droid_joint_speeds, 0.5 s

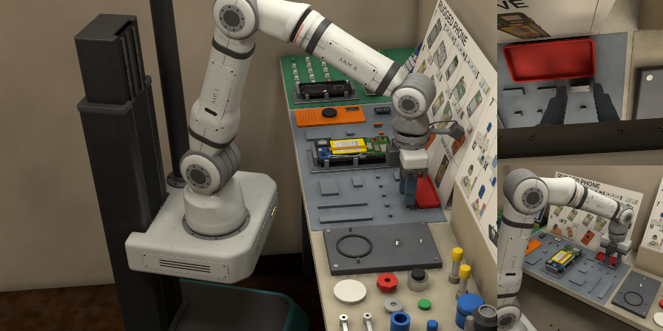R joints 10 11 106 0 64 -28, 511 -85 28, 0 0 -100, 31 -95 0, 34. Torso joints 246. Camera 584 -1363 930, -25 80 -55, 96 26 -6

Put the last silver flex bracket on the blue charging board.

[0.00, 0.01, 0.02, 0.00, -0.03, 0.00, 0.69, 0.000]
